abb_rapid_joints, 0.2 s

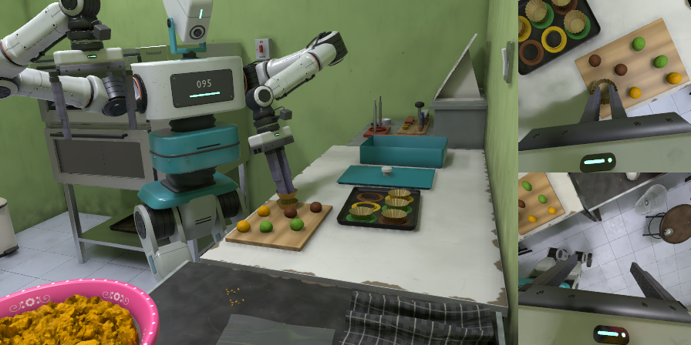R joints 133 70 -99 107 -66 115 -139, 358 -362 293, 0 0 -100, 0 -100 0, 128. L joints 109 21 -114 117 -98 73 -69, 425 77 62, 28 8 -96, 26 -97 0, 19. Torso joints 328. Base. Camera 1327 -592 438, -81 52 -28, 56 83 -7
T_ROB_R: MoveAbsJ [133.1,69.7,-99.4,106.6,-65.5,115.2,-138.7], vmax, fine, tool0;
T_ROB_R: g_MoveTo 128.0;
T_ROB_L: MoveAbsJ [109.2,21.0,-114.0,116.7,-97.8,72.7,-69.3], vmax, fine, tool0;
T_ROB_L: g_MoveTo 19.2;
Set_torso [328.4];
Set_base [0.0,0.0,0.0];

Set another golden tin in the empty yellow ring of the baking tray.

T_ROB_L: MoveAbsJ [111.7,23.2,-112.1,116.7,-94.5,74.4,-72.5], vmax, fine, tool0;
T_ROB_L: g_MoveTo 20.1;
Set_base [-0.3,0.0,0.0];
